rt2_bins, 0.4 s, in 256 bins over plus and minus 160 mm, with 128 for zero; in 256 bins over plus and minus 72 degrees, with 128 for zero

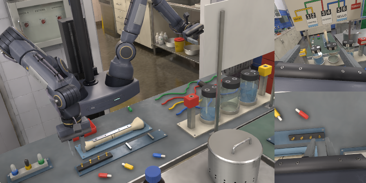R 530 -269 100, 5 -4 -100, 0 -100 4, 26. L 318 543 299, 100 -4 -8, -6 -96 -28, 110. Base. Camera 1340 -429 741, -78 41 -47, 51 86 -9

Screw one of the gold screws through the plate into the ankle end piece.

0 123 129 129 131 132 128 195 128 128 128 128 128 128 0 128 128 128
